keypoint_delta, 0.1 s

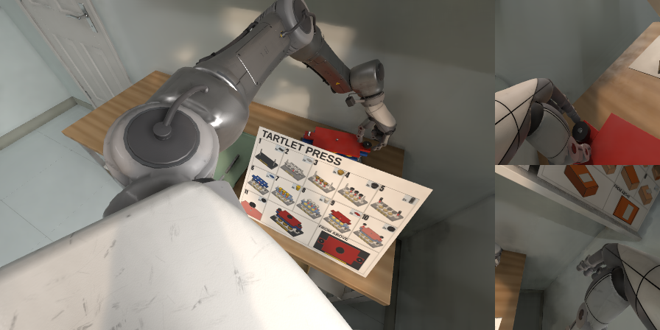R 458 109 166, 0 100 0, 84 0 54, 104, tips 9 -10 133, 25 112 135, 7 113 135, -11 113 131. L 425 535 498, -1 100 0, -73 -1 68, 22, tips 14 -24 134, 16 -77 135, 7 -47 80, -11 -43 72. Base. Head 58 53. Camera 651, 0 80 60, 100 0 0

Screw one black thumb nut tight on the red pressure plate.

R498499500r500500500 L497498500497501479508500518t500500500i500501500m500500500r500500499 B500500500
